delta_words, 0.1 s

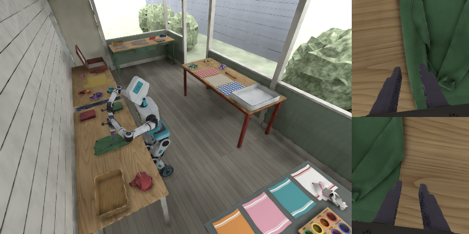R -862 1337 1554, -21 97 -11, -45 0 89, 33. L -756 1331 1295, -19 98 -9, -45 0 90, 34. Base. Camera 1506, -3 64 77, 100 5 0

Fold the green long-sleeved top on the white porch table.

R left 49 up 4 near 12 tipnear 1 tipleft 2 L right 24 up 2 away 35 tipaway 1 tipright 2 B500500500
